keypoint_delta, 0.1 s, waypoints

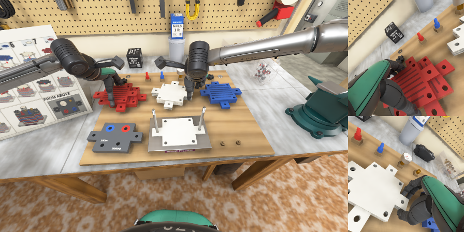R 62 344 424, 0 100 2, 17 -2 98, 31, tips 15 23 124, 23 69 125, 6 68 125, -10 40 66, -21 39 59. L -233 337 418, 1 100 1, 3 1 -100, 96, tips 16 12 123, 21 -105 124, 4 -105 125, -13 -105 121, -28 -100 105. Base. Head 3 44. Camera 387, 0 75 66, 100 0 0

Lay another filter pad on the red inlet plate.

R500500501503500516498501484t500503499i500498499m500498500r500500500l500500499 L499504501499500508500500491t499489503i500504501m500503500r500502501l500500500 B500500500 E500499
